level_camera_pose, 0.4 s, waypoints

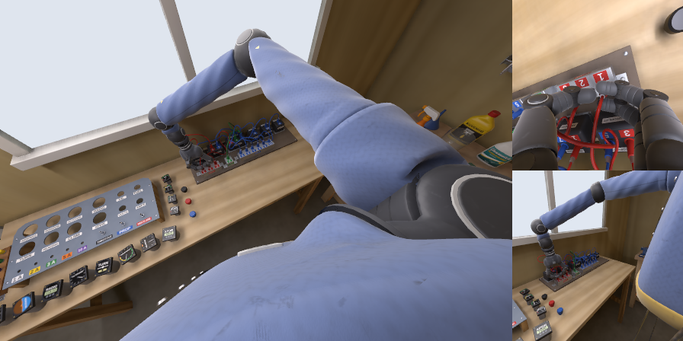R -299 800 548, 21 98 1, -98 21 -6, 0, tips 0 -13 157, 15 6 156, -15 10 158. Base. Head -24 57. Camera 869, 0 84 55, 100 0 0
R425700387521598501402521494000t500500500i500500500m500500500 B500500500 E500500

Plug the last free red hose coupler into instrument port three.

R424700387521598501402521494018t500493502i500514505m500510503 E501500
